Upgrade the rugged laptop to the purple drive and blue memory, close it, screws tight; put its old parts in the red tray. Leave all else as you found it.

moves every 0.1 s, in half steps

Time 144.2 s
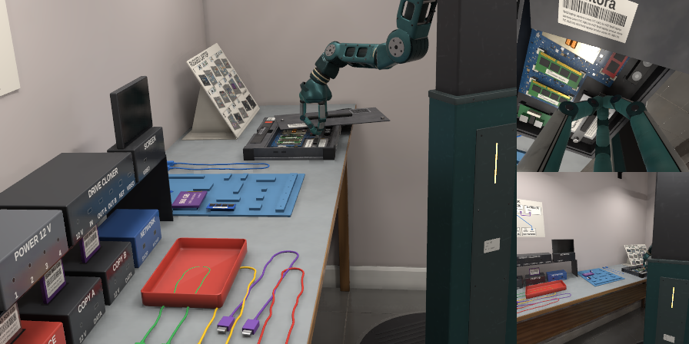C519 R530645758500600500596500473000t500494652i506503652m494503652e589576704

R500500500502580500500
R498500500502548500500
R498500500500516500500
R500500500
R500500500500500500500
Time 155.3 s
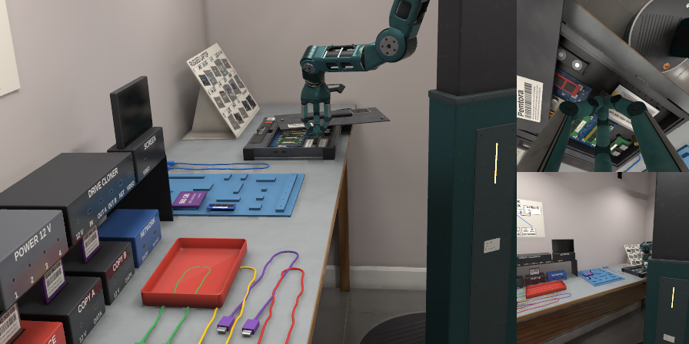C519 R530645757500600499499499400000t500493652i506503651m494503652e580574703

R501514504502398500500
R499514504502406500500
R499514504502418502500
R499512506500450502500
hold
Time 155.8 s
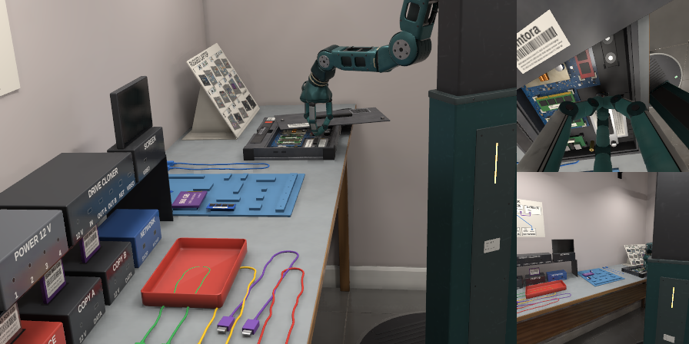C519 R530645757500600500562500421000t500493652i505503651m494503652e589577700

hold
hold
R499504504
R499498504500506500500
R500498502500534500500
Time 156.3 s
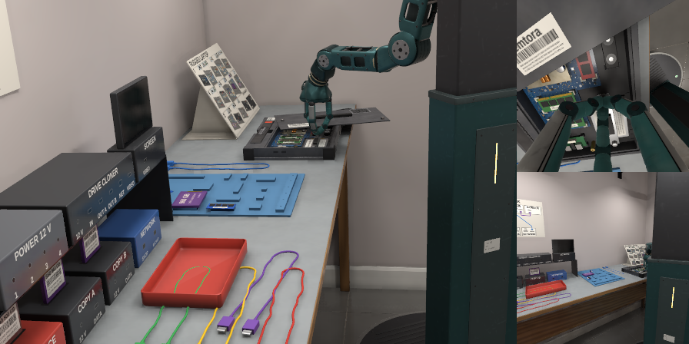C519 R530645758500600500560500420000t500493652i506503652m494503652e589577700

R500498500500566500500t500514492i483490489m517490488
R500500500500586500500
R498500500500598500500t500515491i482490487m519489487
R496500499500604500500t500516491i481489487
R498500502500606500500t500517490i480488485m521488485
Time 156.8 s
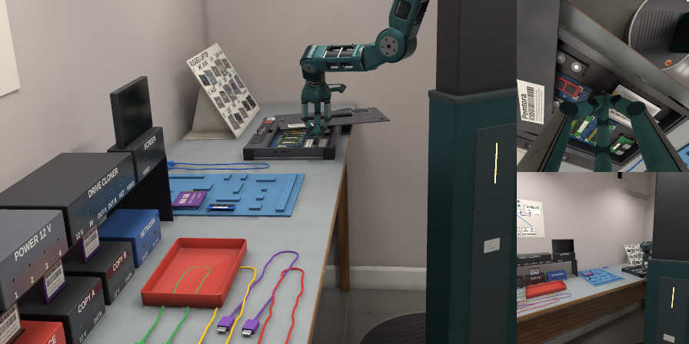C519 R530645758499600500484500401000t500493652i506503652m494503652e581575703

R498500502500606500500i480488486
R498500500498608500500
R500498500498606500500
R500498500498606498500
R498500500498606500500
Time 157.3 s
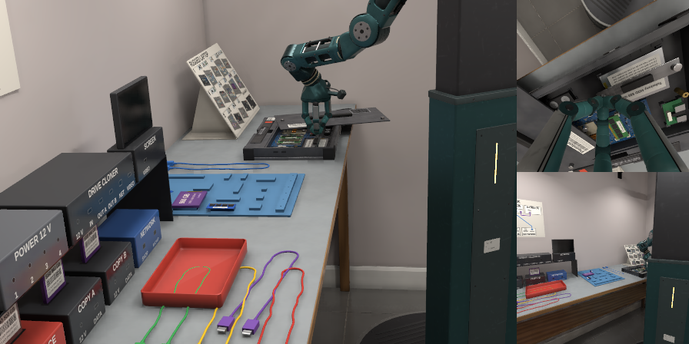C519 R530645758499600501405500470000t500493652i506503652m494503652e565565714

R500500500498606500500
R500500500498606502500
R500500500498606502500
R500500500497606504500
R500500500498606502500
